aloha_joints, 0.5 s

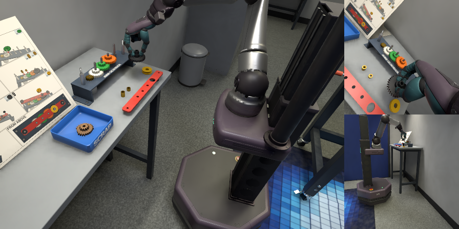R joints 77 46 110 110 -65 59 38, 507 18 940, 0 0 -100, 99 16 0, 14, tips 15 31 124, 24 59 125, 7 60 125, -10 41 58, -22 41 52. Torso joints 493. Base. Camera 229 742 1357, 11 -72 -68, -96 -25 10
[1.341, 0.807, 1.928, 1.918, -1.139, 1.027, 0.668, 0.14, 0.015, 0.031, 0.124, 0.024, 0.059, 0.125, 0.007, 0.060, 0.125, -0.010, 0.041, 0.058, -0.022, 0.041, 0.052, 0.493, 0.000, 0.000, 0.000]

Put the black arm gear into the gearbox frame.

[1.101, 0.773, 1.754, 1.590, -1.123, 1.126, 0.599, 0.00, 0.017, 0.043, 0.120, 0.022, 0.053, 0.123, 0.006, 0.056, 0.123, -0.010, 0.042, 0.056, -0.021, 0.041, 0.051, 0.492, 0.000, 0.000, 0.000]
